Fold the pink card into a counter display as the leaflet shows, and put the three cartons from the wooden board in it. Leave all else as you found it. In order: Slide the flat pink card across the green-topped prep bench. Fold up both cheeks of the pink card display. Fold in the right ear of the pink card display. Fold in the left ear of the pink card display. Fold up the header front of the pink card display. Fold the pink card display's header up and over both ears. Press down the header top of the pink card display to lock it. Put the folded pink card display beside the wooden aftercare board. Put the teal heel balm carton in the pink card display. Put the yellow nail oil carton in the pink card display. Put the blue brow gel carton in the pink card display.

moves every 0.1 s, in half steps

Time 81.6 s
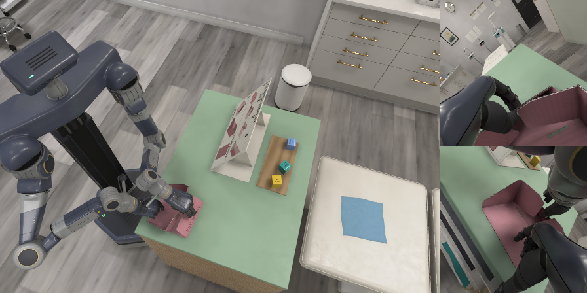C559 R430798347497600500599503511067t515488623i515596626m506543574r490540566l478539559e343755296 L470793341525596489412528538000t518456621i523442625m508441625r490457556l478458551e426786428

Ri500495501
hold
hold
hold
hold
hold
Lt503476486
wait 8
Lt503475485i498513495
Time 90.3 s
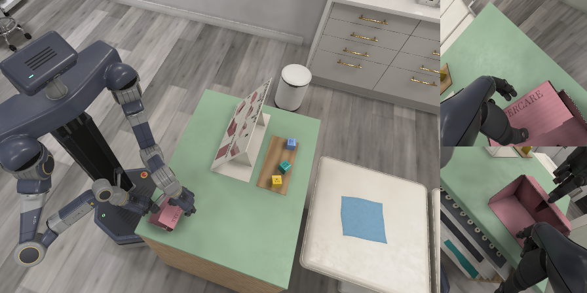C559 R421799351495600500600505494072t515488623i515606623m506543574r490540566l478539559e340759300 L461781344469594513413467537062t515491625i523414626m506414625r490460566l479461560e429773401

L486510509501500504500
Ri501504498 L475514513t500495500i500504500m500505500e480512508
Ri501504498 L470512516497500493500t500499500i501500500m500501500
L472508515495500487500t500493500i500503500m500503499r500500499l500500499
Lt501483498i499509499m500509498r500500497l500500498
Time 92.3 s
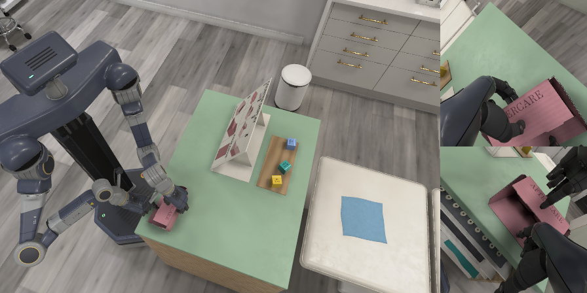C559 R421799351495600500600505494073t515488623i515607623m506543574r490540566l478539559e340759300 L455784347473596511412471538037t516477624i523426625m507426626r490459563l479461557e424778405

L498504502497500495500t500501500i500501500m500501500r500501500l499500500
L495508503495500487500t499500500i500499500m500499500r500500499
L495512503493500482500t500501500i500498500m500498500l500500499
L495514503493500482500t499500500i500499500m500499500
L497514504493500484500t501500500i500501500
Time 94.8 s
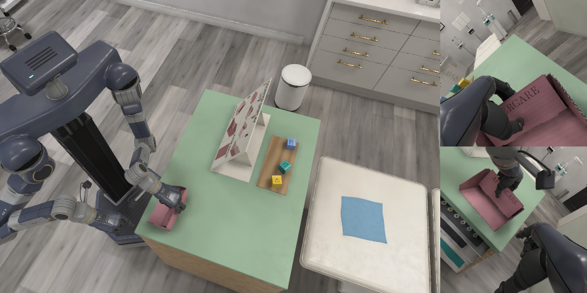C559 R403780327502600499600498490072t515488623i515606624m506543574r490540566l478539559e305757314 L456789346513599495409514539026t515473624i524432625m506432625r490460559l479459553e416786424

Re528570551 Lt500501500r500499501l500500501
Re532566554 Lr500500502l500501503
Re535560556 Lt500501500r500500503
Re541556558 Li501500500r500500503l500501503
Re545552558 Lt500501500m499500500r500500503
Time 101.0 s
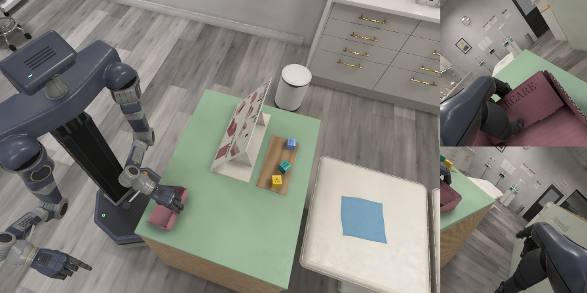C559 R379766287541591489588458476072t515488623i515606624m506543574r490540566l478539559e331786347 L456792346538591485416541536028t515474624i523431626m506431625r490458567l479461558e413788435

L500530502496500497500
Lr500502499
hold
hold
Lr500501498
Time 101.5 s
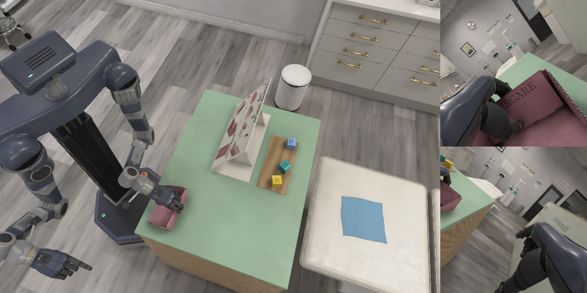C559 R379766287541591489588458476072t515488623i515606624m506543574r490540566l478539559e331786347 L456792346542590484417544535028t515474624i523430626m506431625r490459568l479461558e412789437

hold
hold
hold
L499524504500502508500
L497524504t500501500l500500501
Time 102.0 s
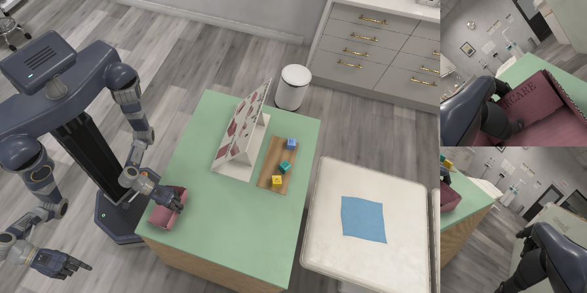C559 R379766287541591489588458476072t515488623i515606624m506543574r490540566l478539559e331786347 L456792346541590484417544535029t515474624i523429626m506431625r490458568l479461558e412789437

L497526504502502511500t500503500i500500499m500498500r500501499
L495526505t500505500i500498500m500497500
L495526505502500511500t500505500i500498500m500497500
L497526505502500511500i500499500m500498500
hold
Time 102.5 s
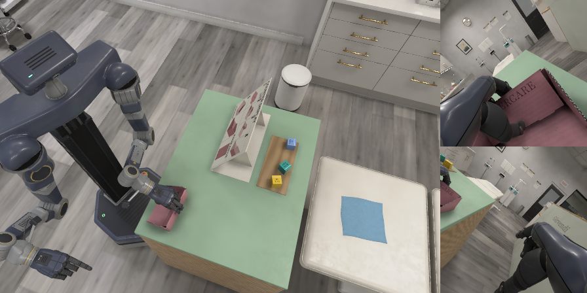C559 R379766287541591489588458476072t515488623i515606624m506543574r490540566l478539559e331786347 L455792347537591485416540536038t515479624i524425626m506426626r490458569l478461559e413788436

hold
Lr500502497
Lm501500499
Li500502500r500502496
hold
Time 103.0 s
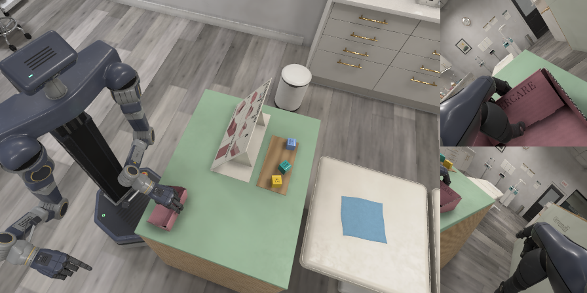C559 R379766287541591489588458476072t515488623i515606624m506543574r490540566l478539559e331786347 L455793347537592485416540536039t515480624i524425625m507426625r490458569l478461559e412789436

Li500503500m500501500r501502495
Lr501503495
Lr501503495
Lt501498500i500504500r500500501
Lt501493499i499506499m499503499r499498501l501500499
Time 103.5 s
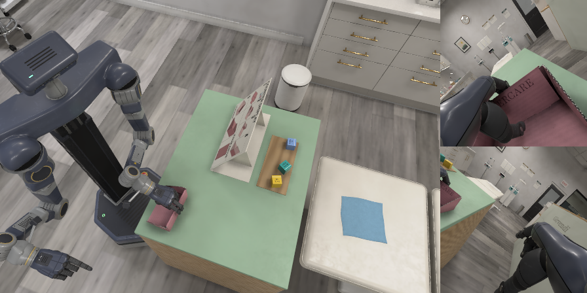C559 R379766287541591489588458476072t515488623i515606624m506543574r490540566l478539559e331786347 L455794347536592485415539536040t515480624i524423626m507426625r491462562l478461559e412789437

Lt501488498i499508499m499505499r499498500l501500497
Lt500502500i500504500m500501500r500499500l501500500
L500504502r500500503l500500501
Lr500499504
Lr500499505
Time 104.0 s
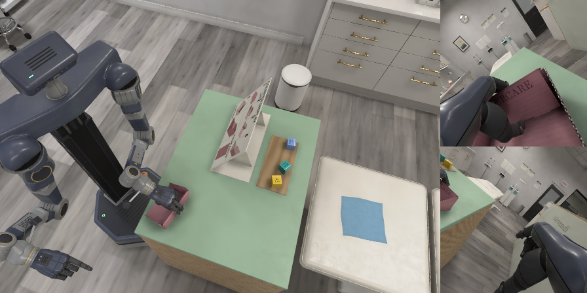C559 R379766287540591489588458476072t515488623i515606624m506543574r490540566l478539559e331786347 L454795347535592485415538536038t515478624i524425626m507427625r490461564l479461559e412789437

hold
L499496504i499502500
L499488504502502500500r499499501
L500480502502502502500t500494499i499503499m500503499r499499498
L502478502501502504500t501488498i500505499m499506498r500500497l500500498
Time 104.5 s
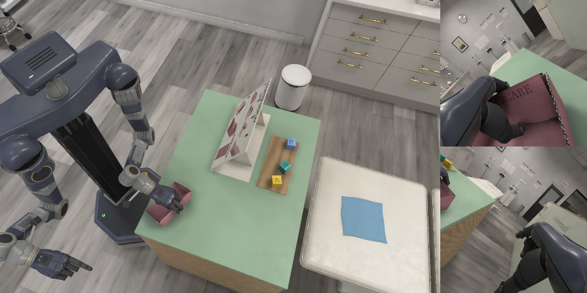C559 R379766287540591489588458476072t515488623i515606624m506543574r490540566l478539559e331786347 L454794347534593486415537537038t515480624i523427626m507426625r490460568l479461559e413789436

L506482501501500504500t502482496i499508498m499509497r500500497
L508488500501500504500t501484496i499507498m499509497r500500497l501500497
L509492498501500504500t501488498i499507499m500509498r500500497
L511494496t500494499i500506499m500509498r500500497l501499498
L511498498502500502500t499496500i500505500m500508499r500500497l501499498
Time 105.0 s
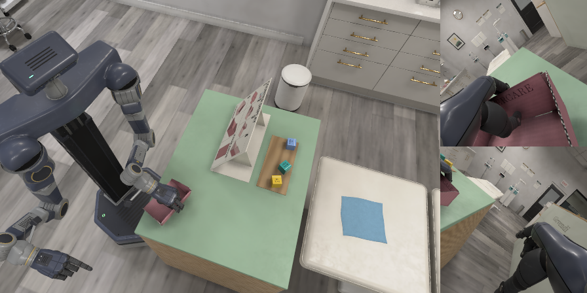C559 R379766287540591489588458476072t515488623i515606624m506543574r490540566l478539559e331786347 L456790346530594487413533538009t516461621i522437623m506436623r490460562l479460556e414788432

L508498500t499495499i500505499m500508498r500500497l500500498
Lt499493498r500500497l500500498
Lt500492498i500504500m500508498l500500498
L500500502r500499497l500499498
Lt500492498i500504500m499508498l500499498
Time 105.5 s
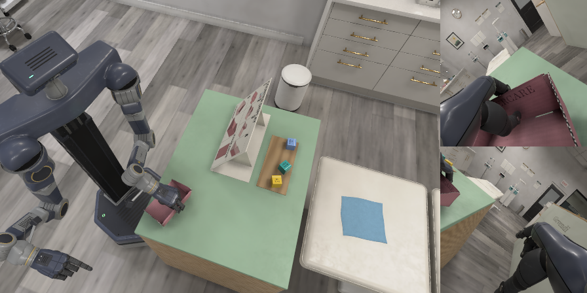C559 R379766287541591489588458476072t515488623i515606624m506543574r490540566l478539559e331786347 L457790346530595487413532538005t515461622i523442623m506439624r490460559l479460553e414788431

L502500500t500490497i500504499m499509497
L502506500i499505499m499509497r499499499l500499499
L500512502498500500500t500489496m500510496r499498499
L497514505497500495500
L497510505497500493500t500488496i500505498
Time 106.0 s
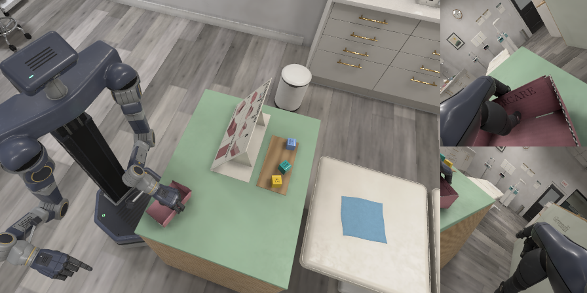C559 R379766287540591489588458476072t515488623i515606624m506543574r490540566l478539559e331786347 L458792345530594487413533538004t515461622i522443624m506440624r490458556l478458551e413788433

L497506504r500499500
hold
Li499505498m499510496
hold
hold
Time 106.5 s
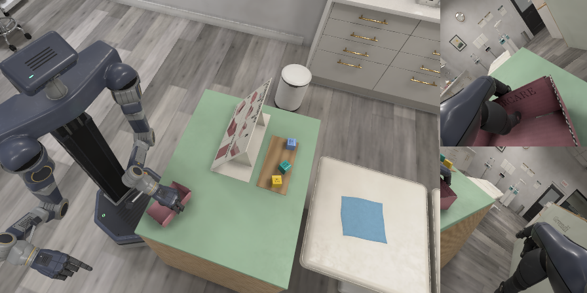C559 R379766287540591489588458476072t515488623i515606624m506543574r490540566l478539559e331786347 L457793345533593486414535537004t515461623i523444624m507440625r490458556l478458551e413788434

hold
hold
hold
L502498502
hold
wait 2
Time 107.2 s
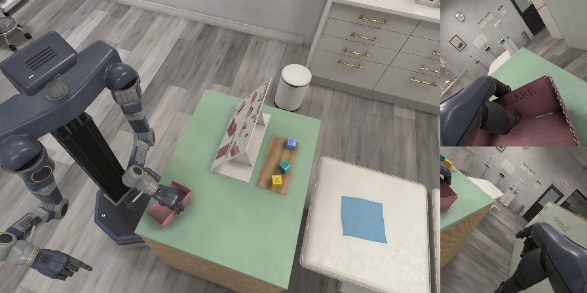C559 R379766287540591489588458476072t515488623i515606624m506543574r490540566l478539559e331786347 L458793345533593486414535537004t515461623i523444624m506440625r490458556l478458551e413788434

Rt505503501i500503499m500500501
Rt534524502i502512495m499499515r500500505l500500501
Rt557554489i507527484m497529545r498510535l500500516 Lt501488496i499506498
Rt554581469i509532477m497581545r494552554l493522541
Rt518590453i509525480m499603516r493596532l483564537
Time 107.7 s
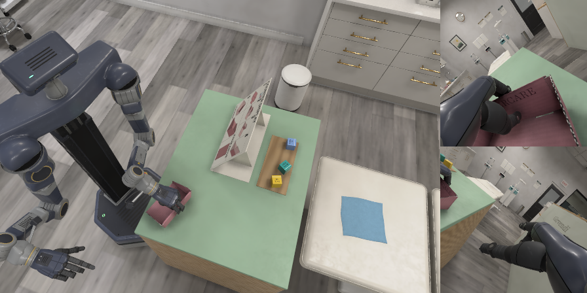C559 R379766287540591489588458476047t578549607i522632609m503591627r486564614l477546589e331786347 L458793345533593486414536537004t515461623i523444624m506440625r490458556l478458551e413788434

Rt488568460i505513488m501580488r494596498l482578514
Rt478537478i503506493r498559477l486562487
Rt488510496i500499500m500508494l495527485 Lt501487495i499507497m499510496
Rt495495506i494480515m499479513r500497502l499507494
Rt492480512i491447525m499430514r502456521l502484510
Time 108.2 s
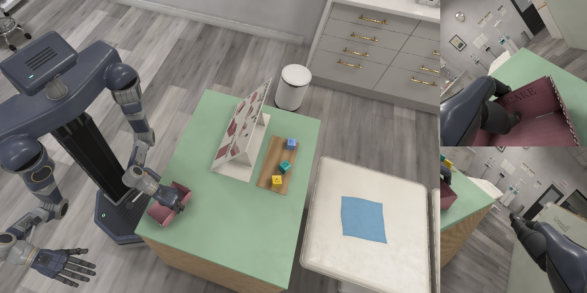C559 R379766287541591489588458476019t559597580i522626613m504636617r483640602l460620589e331786347 L458793345533593486414535537003t515461623i523444624m506440625r490458556l478458551e413788434

Rt482466511i492424519m501402481r505411505l511440512
Rt470456501i497434506m503421455r507408468l517422483
Rt472462493m502463454r506440450l514439464
Rt480475495r503481463l510475460
Rt490489495i500495499m500499492
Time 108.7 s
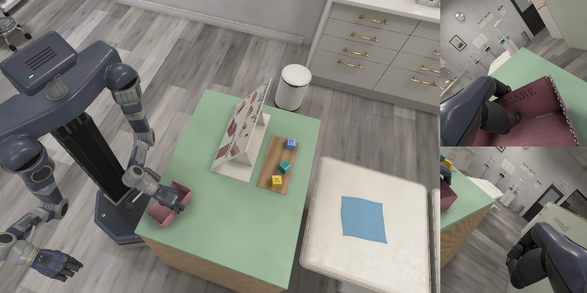C559 R379766287541591489588458476000t525547583i517552626m506543577r490540571l477539564e331786347 L458793345533593486414535537003t515461623i523444624m506440625r490458556l478458551e413788434

Rt497497498i500496499r500500494
R503498505t498499499r500501495l500500498 L499500504496500497500
R509498508500498500500t499499499 L497500505495500495500
R514498513500494500500 L495502505493500494500
R519500516500490500500t499499499 L495502505491500492500
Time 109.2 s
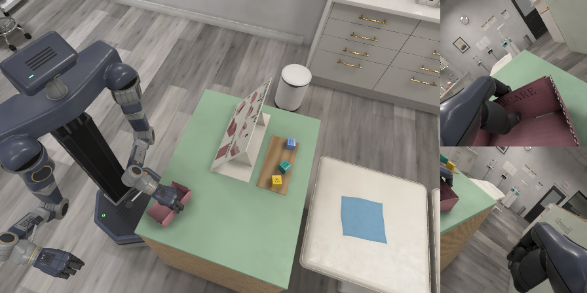C559 R382766288541591490588458479000t522544581i517549625m506543575r490541566l477539560e331786347 L457793346536592482416540536003t515461623i523444624m506440625r490458556l478458551e412789437

R535500526502484500500i500499500 L497502505491500492500
R559502541502474500500 L496504507493500492500
R577502553502466500500 L497502505495500495500t501488496i498508497
R586502559504462499500
R590502560504460499500 L500500502498500500500
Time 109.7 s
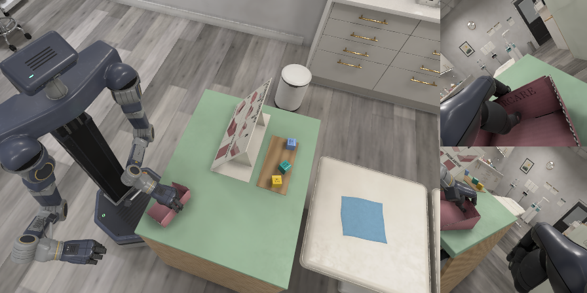C559 R398767300541591503591459500000t521544581i517547624m506543574r490541566l477539560e332786343 L457794346540589478418546534004t515461623i522444624m506441625r490457556l478458551e411789441

R590502560504460501500
R590502560504462501500
R590502560504462499500
R592502560504460499500
R592502560504460499500
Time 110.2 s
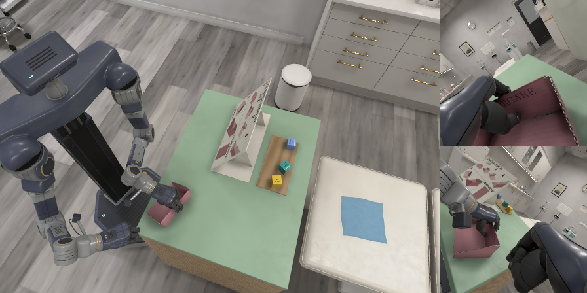C559 R426768318534591524584459536000t521544581i517547624m506543574r490541566l477539560e337781328 L457794346540589478418546534004t515461623i522444624m506441625r490457556l478458551e411789441

R592502560504462499500
R592502560504462499500e559462435
R581508554504464499500
R561520541502472498500
R539528527502484498500
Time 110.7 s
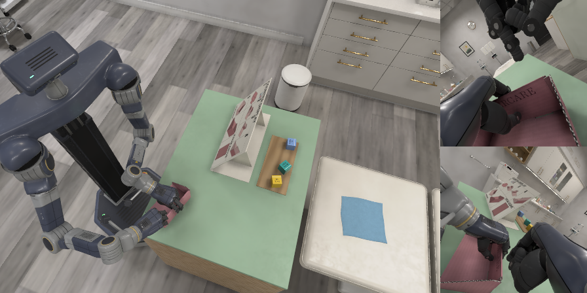C559 R446772333523590536569458560000t521544581i517547624m506543574r490541566l477539560e352773313 L457794346540589478418546534004t515461623i522445624m506441625r490457556l478458551e411789441

R518532512500494498500
R505526505
R500512502
R500502502
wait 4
R498498500
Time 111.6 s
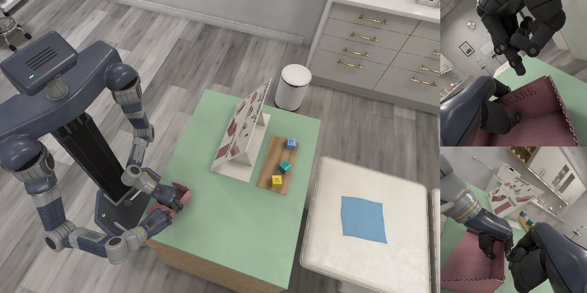C559 R448776333524590537568458560000t521544581i517547624m506543574r490541566l477539560e353774315 L457794346540589478418546534004t515461623i522444624m506441625r490457556l478458551e411789441

hold
hold
hold
R497508504
R495514505
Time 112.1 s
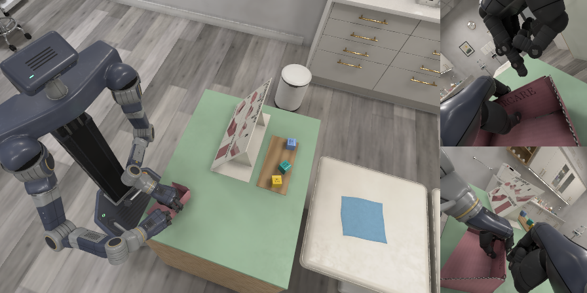C559 R447777333524590537568458560000t521544581i517547624m506543574r490541566l477539560e353774315 L457794346540589478418546534004t515461623i522445624m506441625r490457556l478458551e411789441

R497516504
R500516502
R500514502
R499510504 Lt500488496m500509497
R500508502
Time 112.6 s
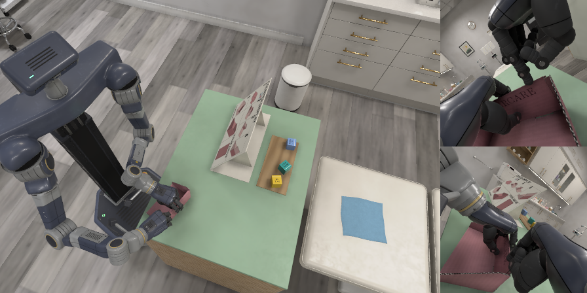C559 R447781334524590537568457560000t521544581i517547624m506543574r490541566l477539560e352776317 L457794346540589478418546534004t514461623i522445624m506441625r490457556l478458551e411789441

R498506502
hold
hold
hold
R500508502 Lt500491497i500506498m500505498
R500510502 Lt500493498i500504499m500504498
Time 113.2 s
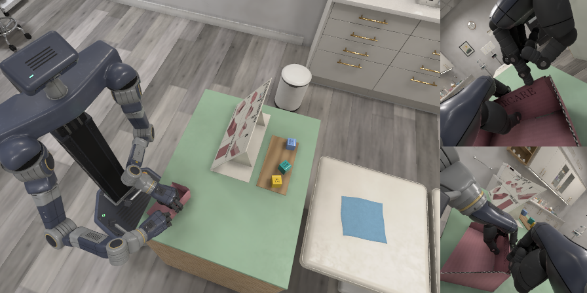C559 R447781333524590537567457560000t521544581i517548625m506543574r490541566l477539560e352776317 L457794346540589478418546534004t514461623i522444624m507441625r490457556l478458551e411789441

R500514502i500501500 Lt501495498i500503499
R502516502 Li500502499
R502518502 Lt501496499
Li500502499
R499518504i500501500 Lt500496499i499501500
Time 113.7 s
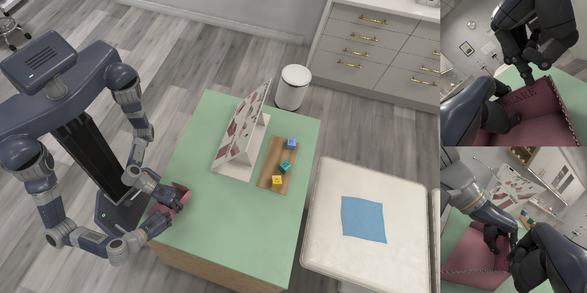C559 R447782333525589537567456560000t521544581i517548624m506543574r490541566l477539560e352776318 L457794346540589478418546533006t515463624i523443624m507440625r490457556l478458551e411789441

Lm499504498
Lt501496499
hold
Ri499501500 Lt501497499r500500501
Ll500500501
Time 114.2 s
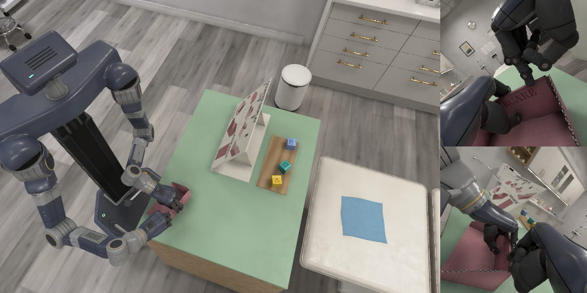C559 R447782333525589537567456560000t521544581i517548624m506543574r490541566l477539560e352776318 L457794346540589478418546533007t515463624i523443625m506440625r490458556l478458551e411789441

Ri499502500
hold
R502518502
R502522502
R502526502i499502500
R502530502i499502500
R502534502i499503500
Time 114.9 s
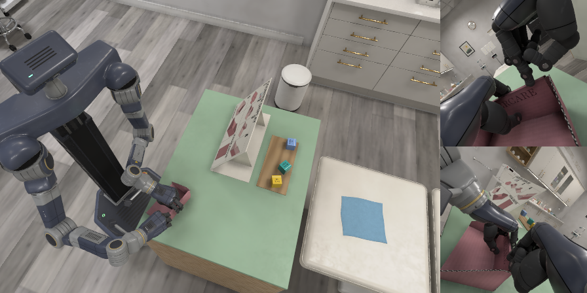C559 R447782333526589537567456560000t521544581i517548624m506543574r490541566l477539560e352776318 L457794346540589478418546533007t515463624i523442625m506440626r490458556l478458552e411789441

R504536503 Li500502499
R504538503
hold
Ri499502500
Ri499502500
R505538505
Ri499503500
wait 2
L500496502t500499500i500501500m500502499
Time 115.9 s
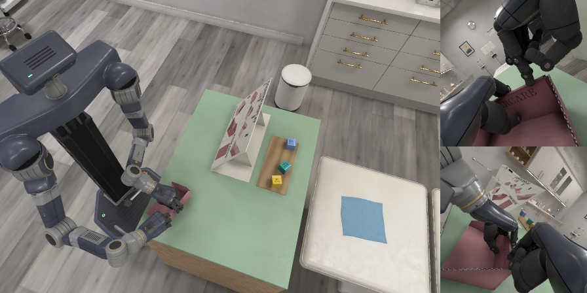C559 R447782333526589538566455560000t521544581i517550625m506543574r490541566l477539560e352777319 L457794346540589478418546533007t515462624i523442624m506440626r490458557l478458552e411789441

Ri499503500 L497492504500502500500t500501500i500501500m500501500
Ri499503500 L497490504502502500500t500502500i500499500m500499500
Ri499504500 L497488504505504503500t500501500
L497486504507512506500t500502500i500499499m500499499
L502488502509518508500t500503500i500499500m500499499
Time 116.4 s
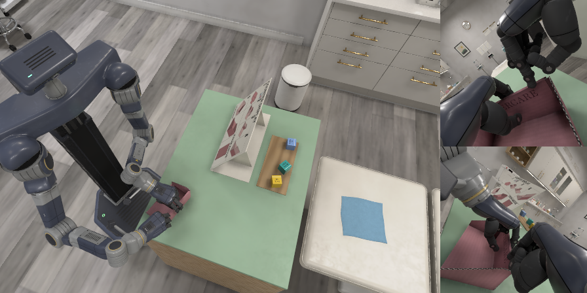C559 R447782333527589538566455560000t521544581i517550625m506543574r490541566l477539560e352777319 L456792347537591479418542539012t515464624i524438625m506436627r490458557l478458552e412789440

R505538507 L504492503509520508500t500504500i499498499m500498498
L504494503509520508500i499498499
L504498503507512506500t500502500m499499499
L504498501502504502500
Li500502500
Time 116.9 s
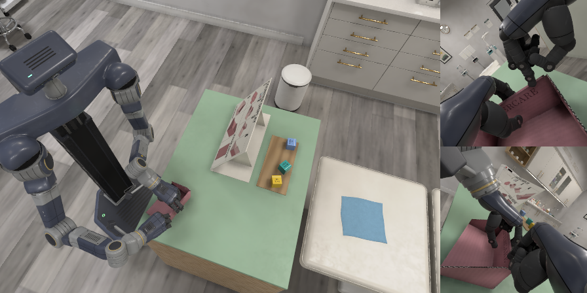C559 R447782332527589537567455559000t521544581i517552626m506543574r490541566l477539560e352777319 L456790347529594481422535552019t514468624i523434624m506433625r490458557l478458552e412789440

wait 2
Lm501501500
Ri500501500 Li500503499
L504504501
L504506501
hold
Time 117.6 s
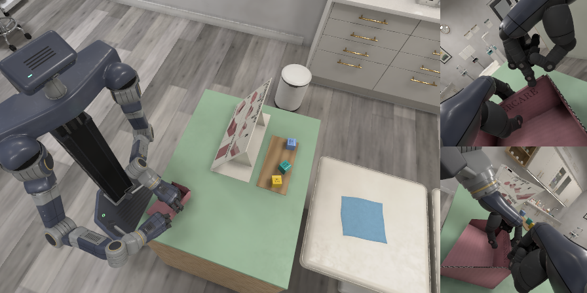C559 R447782332527589537567455559000t521544581i517552626m506543574r490541566l477539560e352777319 L456791347529594481422535552018t514468624i523435624m506434625r490458557l478458552e412789440

Ri500501500 Li500503500
hold
Ri500500499 Lt501502501i500498501r500502509l501503508
Lt501498500i500499500m500502499l501503507
R501538513 L504502501t501496499m500503499r500501504l501501503
R500538512 Lt501495499i500501500r500499498l501499498
R500538512 L504500499t500496499i500502500m500504499r500500497
